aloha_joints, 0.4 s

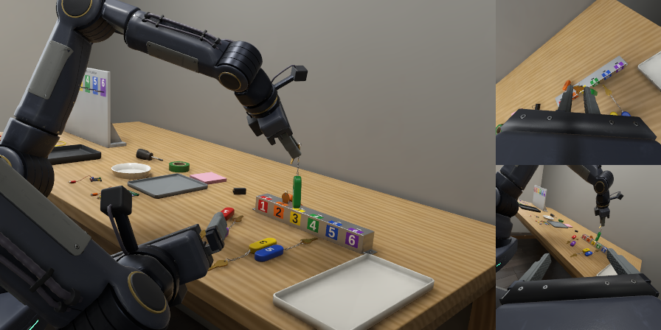R joints 8 33 2 101 64 80 21, 450 -47 151, -8 99 -7, 90 10 43, 110. L joints -1 16 0 89 -64 56 38, 558 394 191, 45 53 -72, 33 -85 -42, 20. Torso joints 373. Camera 626 -637 405, -15 96 -24, 98 17 6
[-0.026, 0.286, -0.006, 1.557, -1.120, 0.986, 0.660, 0.18, 0.142, 0.580, 0.030, 1.766, 1.121, 1.405, 0.371, 1.00, 0.373]

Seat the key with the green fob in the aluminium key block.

[0.038, 0.537, -0.074, 1.183, -1.046, 0.952, 1.013, 0.00, 0.142, 0.579, 0.030, 1.767, 1.121, 1.406, 0.371, 1.00, 0.373]
